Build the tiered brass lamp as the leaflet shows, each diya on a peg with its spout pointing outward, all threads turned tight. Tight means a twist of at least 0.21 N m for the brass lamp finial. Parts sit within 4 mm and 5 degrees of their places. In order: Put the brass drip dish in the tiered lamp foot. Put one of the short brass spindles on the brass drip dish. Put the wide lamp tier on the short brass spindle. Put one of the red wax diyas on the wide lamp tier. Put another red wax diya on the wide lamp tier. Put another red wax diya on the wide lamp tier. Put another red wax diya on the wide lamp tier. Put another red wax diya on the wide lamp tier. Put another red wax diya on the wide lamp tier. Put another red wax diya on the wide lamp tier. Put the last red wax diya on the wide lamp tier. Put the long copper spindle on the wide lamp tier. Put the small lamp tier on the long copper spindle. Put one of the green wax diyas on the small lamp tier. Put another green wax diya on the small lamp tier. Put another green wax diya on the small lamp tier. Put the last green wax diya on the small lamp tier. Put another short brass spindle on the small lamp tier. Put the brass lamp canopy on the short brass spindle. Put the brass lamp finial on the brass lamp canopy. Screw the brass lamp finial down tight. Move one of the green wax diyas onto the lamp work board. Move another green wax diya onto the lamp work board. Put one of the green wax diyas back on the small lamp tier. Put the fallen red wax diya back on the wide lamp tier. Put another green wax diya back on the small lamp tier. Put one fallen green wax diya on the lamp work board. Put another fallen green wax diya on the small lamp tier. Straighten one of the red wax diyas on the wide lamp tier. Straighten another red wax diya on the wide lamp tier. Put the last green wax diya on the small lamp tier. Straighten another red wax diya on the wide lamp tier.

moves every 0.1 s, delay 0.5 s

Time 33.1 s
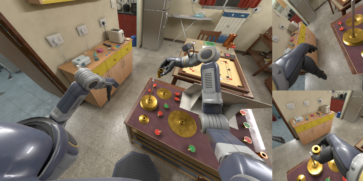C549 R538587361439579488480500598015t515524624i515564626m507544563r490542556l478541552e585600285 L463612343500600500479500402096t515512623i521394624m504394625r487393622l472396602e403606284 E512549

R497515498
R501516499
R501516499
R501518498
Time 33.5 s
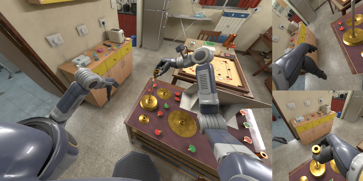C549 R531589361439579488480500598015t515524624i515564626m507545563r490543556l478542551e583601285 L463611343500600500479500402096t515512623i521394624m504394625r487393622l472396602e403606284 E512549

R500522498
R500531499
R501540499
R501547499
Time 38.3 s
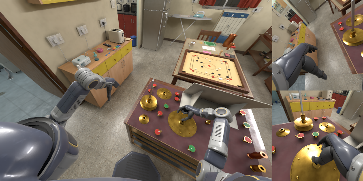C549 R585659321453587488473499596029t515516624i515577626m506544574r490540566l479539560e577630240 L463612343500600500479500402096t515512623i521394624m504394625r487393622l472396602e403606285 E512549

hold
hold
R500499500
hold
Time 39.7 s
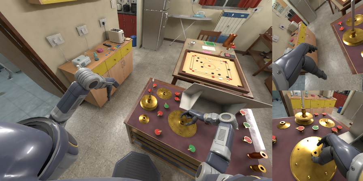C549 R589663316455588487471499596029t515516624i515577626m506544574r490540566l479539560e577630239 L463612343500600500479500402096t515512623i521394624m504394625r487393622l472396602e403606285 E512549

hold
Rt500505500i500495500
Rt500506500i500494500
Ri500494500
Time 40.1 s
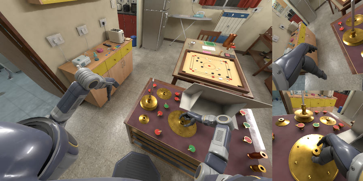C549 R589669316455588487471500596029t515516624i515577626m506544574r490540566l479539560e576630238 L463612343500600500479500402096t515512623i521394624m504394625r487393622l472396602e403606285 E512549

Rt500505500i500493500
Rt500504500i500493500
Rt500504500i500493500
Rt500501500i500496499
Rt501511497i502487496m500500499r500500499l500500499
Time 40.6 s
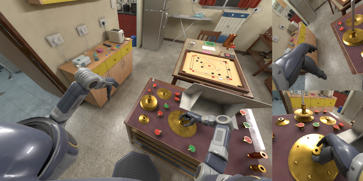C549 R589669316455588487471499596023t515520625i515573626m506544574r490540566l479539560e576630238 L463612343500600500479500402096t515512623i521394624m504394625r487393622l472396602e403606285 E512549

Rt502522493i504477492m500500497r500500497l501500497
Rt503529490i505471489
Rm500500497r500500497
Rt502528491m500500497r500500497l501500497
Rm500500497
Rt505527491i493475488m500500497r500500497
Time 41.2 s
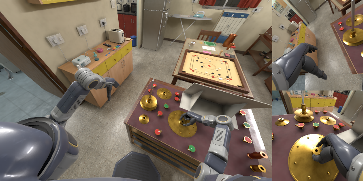C549 R589669316455588487471499596017t515523624i515567626m506544574r490540565l478539559e576630238 L463612343500600500479500402096t515512623i521394624m504394625r487393622l472396602e403606285 E512549

Rt508526491i493475488m500500497r500500497l500500498
hold
R504498500t508525491i499476490m500500497r499501497l500501498
R505496500t498514495i503486495m500500497
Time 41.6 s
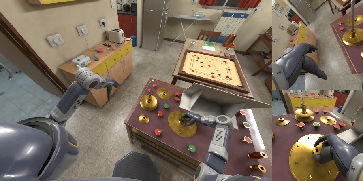C549 R589670316455588487471500596012t514526623i527563625m506544570r491540562l479539556e576631238 L463612343500600500479500402096t515512623i521394624m504394625r487393622l472396602e403606285 E512549

R503494499t497511496i502489496l500501499
R501491499t494492504i498511505m500500509r500500509l500499507
R499486499t495496504i498507504
R498479501t496498503i499506504
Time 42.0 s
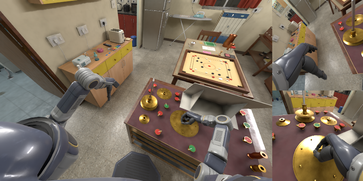C549 R589669316455588487471500596000t521541620i517550620m506544566r491540558l479539553e576631238 L463612343500600500479500402096t515512623i521394624m504394625r487393622l472396602e403606285 E512549

R498479502t499503501i500499501
R499488501t500505500i501496500
Rt500505500i501494500m500500501
Rt500504500
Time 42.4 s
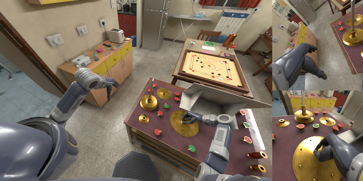C549 R589665316455588487471499596000t516536623i516556624m507543571r490540564l479539557e576630239 L463612343500600500479500402096t515512623i521394624m504394625r487393622l472396602e403606285 E512549

R502500499500500501500t500493500i499506500
R507501499499500504500t500484500i498517500
R511504499498500506500t500476500i498524500
R512508499498500506500
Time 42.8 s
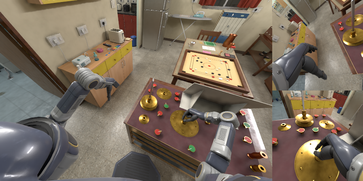C549 R589660317455588487471499596000t515539624i516555626m506544574r490541566l479539559e577630239 L463612343500600500479500402096t515512623i521394624m504394625r487393622l472396602e403606285 E512549

R510510499498500505500i500511499
R505506499
hold
hold
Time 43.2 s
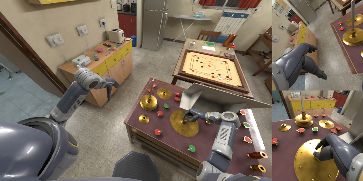C549 R591660317451586486471499596007t515531625i516563626m506544575r490541566l479539559e579629240 L463612343500600500479500402096t515512623i521394624m504394625r487393622l472396602e403606285 E512549

hold
R500506499
R500512499
R499514499
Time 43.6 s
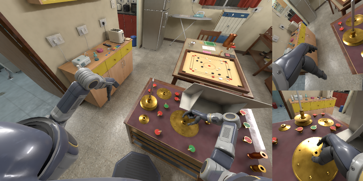C549 R594663317446583484471500596030t515516625i515578625m506544575r490541566l479539559e582628242 L463612343500600500479500402096t515512623i521394624m504394625r487393622l472396602e403606285 E512549

R499512499
R499508498
hold
hold
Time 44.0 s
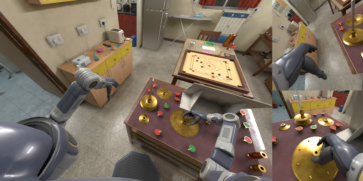C549 R594666317446583484471500596030t515516625i515578625m506544575r490541566l479539559e582628242 L463612343500600500479500402096t515512623i521394624m504394625r487393622l472396602e403606285 E512549

Rt500506500i500496500
Rt500507500i500495500
hold
Rt500505500i500496500
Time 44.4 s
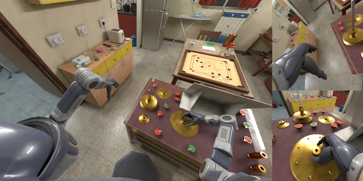C549 R593670316447583484471500596030t515516625i515578625m506544575r490541566l479539559e582628242 L463612343500600500479500402096t515512623i521394624m504394625r487393622l472396602e403606285 E512549

Rt500504500i500496500
Rt500504500i500496500
Rt500500499i500496500
Rt500501499i499500500
Rt501512497i501490498m500500498r500500499l500500499
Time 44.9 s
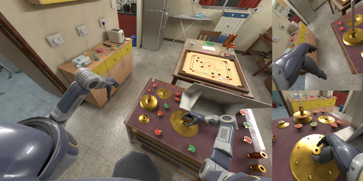C549 R593669316447583484471500596022t515522625i515573625m506544575r490541566l479539559e582628242 L463612343500600500479500402096t515512623i521394624m504394625r487393622l472396602e403606285 E512549

Rt502523494i503480494m500500497r500500497l501500497
Rt503530491i504473491m500500497
Rm500500497r500500497
Rt502525492i503477492m500500497r500500497l501501497
R500499500t502521494i503480494m500500497
Rt502524493i503478493m500500497r500500497
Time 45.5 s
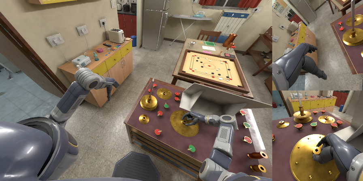C549 R593670316447583484471500596017t515525624i515569625m507544574r490541566l479539559e582628242 L463612343500600500479500402096t515512623i521394624m504394625r487393622l472396602e403606285 E512549

Rt502523493i503479493m500500497r500500497l500500498
R500497500t502525491i503476492m500500497l500500498
R500495500t503528490i504474491m500500497r500501497l500500498
R500492500m500500497l500501498
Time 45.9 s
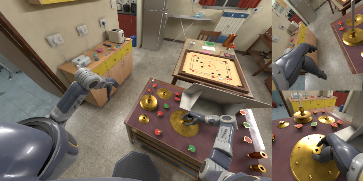C549 R593669316447583484471500596015t515526624i515569625m507544570r490540562l479539555e582628242 L463612343500600500479500402096t515512623i521394624m504394625r487393622l472396602e403606285 E512549

R500488500
R500482500m500501498r499501499
R499475500
R498466503r499501499l500501500
R496461506
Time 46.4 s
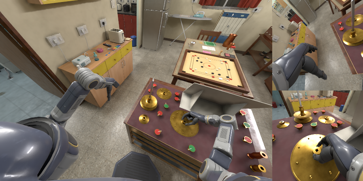C549 R593669316447583484471500596015t514527624i514569625m507544566r490541558l479540553e581628242 L463612343500600500479500402096t515512623i521394624m504394625r487393622l472396602e403606285 E512549

R492458511501501501500
R489457514
R486455518500501500500
R484453522
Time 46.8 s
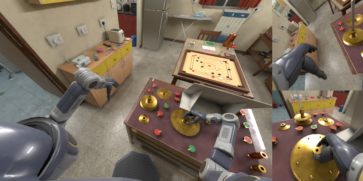C549 R593663316447583484471500596015t513527624i514569625m507545563r490542557l479541551e581628242 L463611343500600500479500402096t515512623i521394624m504394625r487393622l472396602e402606284 E512549

R483453524500501500500e514487519
R483453524e514486521
R482454524501502501500t506527490r500501499e512484524
R482453524e511482526
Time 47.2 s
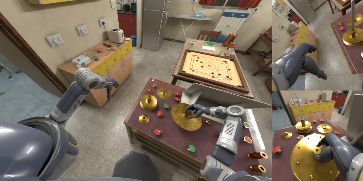C549 R590647321446583485472499596015t513527624i514569625m507545563r490542556l478542551e584626245 L463612343500600500479500402096t515512623i521394624m504394625r487393622l472396602e402606284 E512549

R482453524500501500500e510479528
R483454524500501500500e509476529
R483456523501502500500e507476528
R485459521e505476526
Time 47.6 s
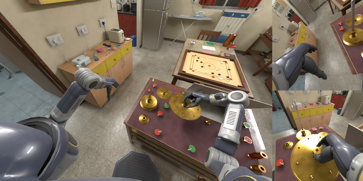C549 R583628331446583485473500596015t513527624i514569625m507545563r490542556l478542551e589621253 L463612343500600500479500402096t515512623i521394624m504394625r487393622l472396602e403606284 E512549

R487464517500501500500
R490470514500501500500
R493478509
R495484506
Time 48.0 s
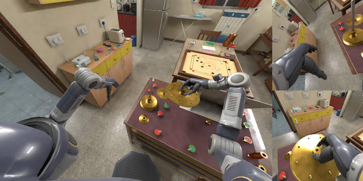C549 R574606344446583486476500597015t514527624i514569625m507545563r490543556l478542551e594610268 L463612343500600500479500402096t515512623i521394624m504394625r487393622l472396602e403606284 E512549

hold
R499495499
hold
hold
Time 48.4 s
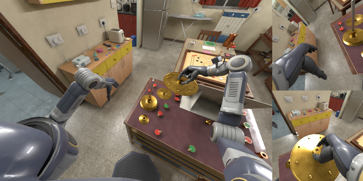C549 R569593352446583487477500597015t515527624i514569625m507545563r490543556l478542551e595602276 L463612342500600500479500402096t515512623i521394624m504394625r487393622l472396602e403606284 E512549

hold
hold
hold
R501497498
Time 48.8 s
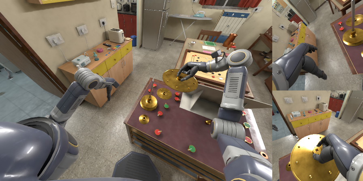C549 R568591353445583487477500597015t515527624i514569625m507545563r490543556l478542551e595600277 L463612342500600500479500402096t515512623i521394624m504394625r487393622l472396602e403606284 E512549

hold
hold
R500497498
hold
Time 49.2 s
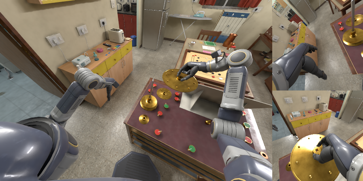C549 R568591353445583487477500597015t515527624i514569625m507545563r490543556l478542551e595600277 L463612342500600500479500402096t515512623i521394624m504394625r487393622l472396602e403606284 E512549

R496497499
R490497500
R482497501
R475496502
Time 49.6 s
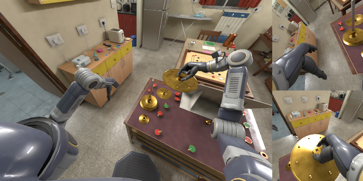C549 R568591353445583487477500597015t515527624i514569625m507545563r490543556l478542551e595600277 L463612342500600500479500402096t515512623i521394624m504394625r487393622l472396602e402606284 E512549

R468496503
R463497504
R461497504
R461496504
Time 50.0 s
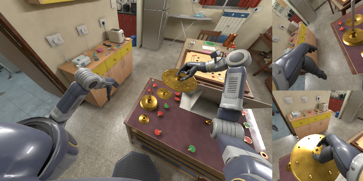C549 R566591353445583487477500597015t514527624i514569625m507545563r490543556l478542551e594601277 L463612342500600500479500402096t515512623i521394624m504394625r487393622l472396602e402606284 E512549

R463497504t504526491i505472490
R464497504e489498508
R469498503e491498507
R475499502e491499505
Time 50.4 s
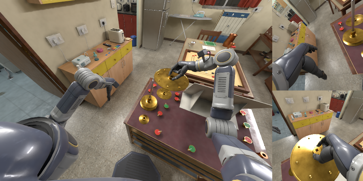C549 R553591355446583487477500597015t514527624i514569625m507545563r490543556l478542551e589602280 L463612342500600500479500402096t515512623i521394624m504394625r487393622l472396602e403606284 E512549

R485503501e493502502
R494508499e497505497
R500512499
R502512498
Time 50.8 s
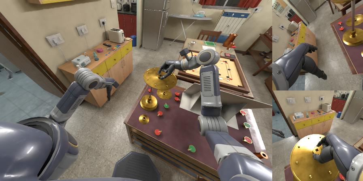C549 R537591358446583487477500597015t514527624i515569625m507545563r490543556l478542551e584602283 L463612342500600500479500402096t515512623i521394624m504394625r487393622l472396602e403606284 E512549

R502514498
R500511499
R501506499
hold
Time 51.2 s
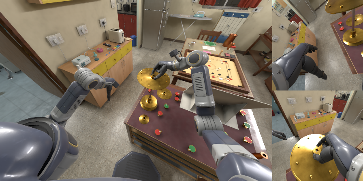C549 R529594359446583487477500597015t514527624i515569625m507545563r490543556l478542551e581604284 L463612342500600500479500402096t515512623i521394624m504394625r487393622l472396602e403606284 E512549

R501498498
hold
hold
R500503498
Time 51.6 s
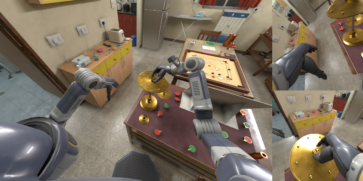C549 R529600359445583487477500597015t514527624i515569625m507545563r490543556l478542551e580607281 L463612343500600500479500402096t515512623i521394624m504394625r487393622l472396602e403606284 E512549

R500511499t506527491i504473490
R500521499
R500528498
R500535498
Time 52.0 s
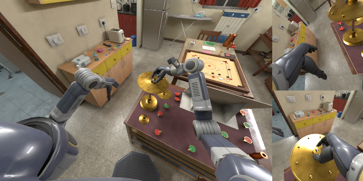C549 R529601359446583487477500597015t514527624i515569625m507545563r490543556l478542551e580608281 L463612342500600500479500402096t515512623i521394624m504394625r487393622l472396602e403606284 E512549

R500541499
R500543499
R499544498
R500539498
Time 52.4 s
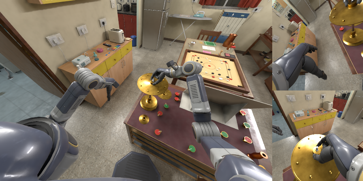C549 R529608359445583488477500597015t515527624i515569625m507545563r490543556l478542551e578612277 L463612343500600500479500402096t515512623i521394624m504394625r487393622l472396602e403606284 E512549

R500534499
R500525499
R500518498
R500512499
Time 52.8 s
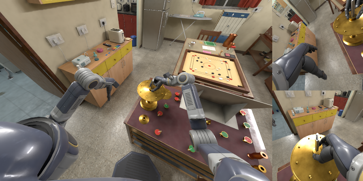C549 R529625359445583487477500597015t515527624i515569625m507545563r490543556l478542551e576617271 L463612343500600500479500402096t515512623i521394624m504394625r487393622l472396602e403606284 E512549

R499510499t504521494i503480494e502500499
R499505499t501507499i501493499
Rt500499500i500501500
R499500498t500498500i500502500
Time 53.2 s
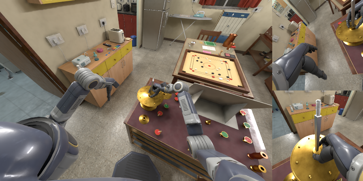C549 R529641359445583487477500597015t515527624i515569625m507545563r490543556l478542551e574622266 L463612343500600500479500402096t515512623i521394624m504394625r487393622l472396602e403606284 E512549

Rt500497500i500504500
Rt500497500i500504500
Rt500492499i500507500m500499505r500498504l501498502
Ri500504500m500499506r500499503l501497503
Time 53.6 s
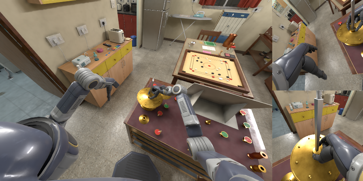C549 R529645360445583488477499597017t515525625i515569625m507545563r490543556l478542551e574622266 L463612343500600500479500402096t515512623i521394624m504394625r487393622l472396602e403606285 E512549

Rt500496500m500501507r500498507l500498505
Rm500500506r500500504
Rm500500505r500499503
Rr500500502l501500502
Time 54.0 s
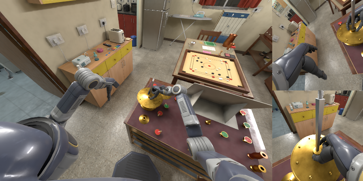C549 R529646359445583488477500597021t515523625i515573625m507545563r490543556l478542551e574622265 L463612343500600500479500402096t515512623i521394624m504394625r487393622l472396602e403606284 E512549

Rm500500502r500500502
Rr500500502l501500502
Rr500500502l500500502
hold
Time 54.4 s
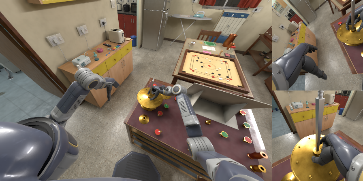C549 R529646359445583488477500597029t515517624i515577625m507544571r490541562l478539556e574622265 L463612343500600500479500402096t515512623i521394624m504394625r487393622l472396602e403606285 E512549

hold
R501499499
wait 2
R511490502
R523481503
R535476498
R543476490
R547482479500501500500
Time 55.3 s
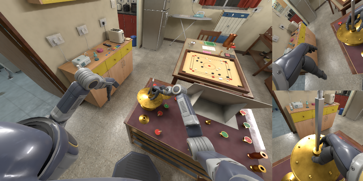C549 R529646359446583488477500597029t515517625i515577625m507544574r490541566l478539559e574622266 L463612343500600500479500402096t515512623i521394624m504394625r487393622l472396602e403606285 E512549

R546490470500502499500
R545496465500503499500
R544497464
R543498464500502500500
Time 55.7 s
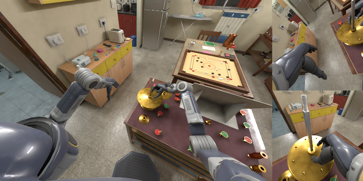C549 R538639360446583488477500597029t515517625i515577625m507544574r490541566l478539559e577620267 L463612343500600500479500402096t515512623i521394624m504394625r487393622l472396602e403606284 E512549

R544498465500502499500
R544498465499502499500e508502482
R544497464499502499500
R543497464500502499500
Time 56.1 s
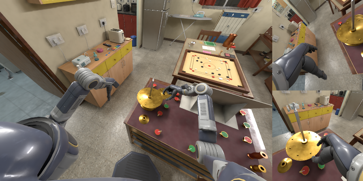C549 R558634349446583490481499598029t515517625i515577625m507544574r490541566l478539559e581623259 L463612343500600500479500402096t515512623i521394624m504394625r487393622l472396602e403606285 E512549

R543497464500502500500
R543497464500502500500
R542498466500502499500
R535498472
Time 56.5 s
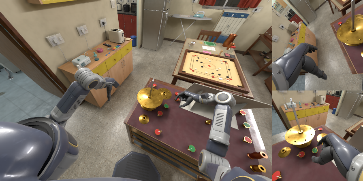C549 R577633334446584492484499599029t515517625i515577625m507544574r490541566l478539559e583626249 L463612343500600500479500402096t515512623i521394624m504394625r487393622l472396602e403606285 E512549

R525498480499501499500
R513498489
hold
hold
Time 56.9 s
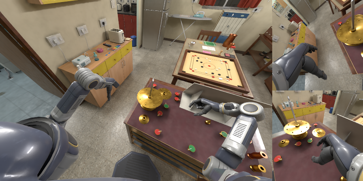C549 R595632319446584494488499599029t515517625i515577625m507544574r490541566l478539559e586626244 L463612343500600500479500402096t515512623i521394624m504394625r487393622l472396602e403606285 E512549

hold
R499500499
hold
R499500499
